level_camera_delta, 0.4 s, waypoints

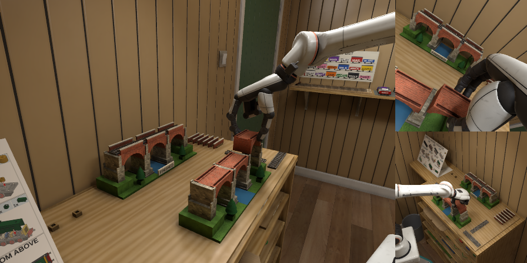R 164 250 744, -5 100 -6, -84 -1 54, 51, tips 21 29 177, 34 101 178, 9 102 178, -14 60 80, -31 59 72. Base. Camera 417, 1 32 95, 100 -2 0

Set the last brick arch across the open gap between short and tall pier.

R498504497504500498485t501513498i499493499m500494498r500500500l501500500 B500500500
